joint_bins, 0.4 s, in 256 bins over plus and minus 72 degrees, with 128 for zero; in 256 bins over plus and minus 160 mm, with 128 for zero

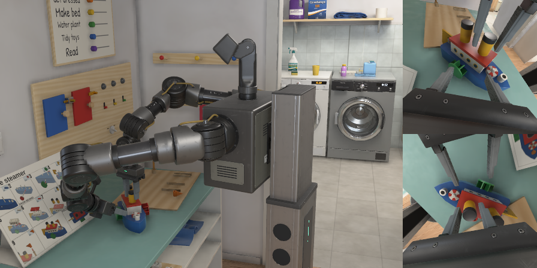R joints 104 -19 -120 73 -60 21 -77, 495 98 116, 0 0 -100, 99 -14 0, 40. L joints 85 40 -125 86 -8 41 -126, 525 160 68, -13 -84 -53, -99 15 0, 72. Torso joints 641. Base. Camera -526 1385 792, 46 -85 -26, -88 -48 -2

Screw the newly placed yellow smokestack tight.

128 128 127 129 129 128 72 0 128 128 128 128 128 128 128 168 128 128 128 128
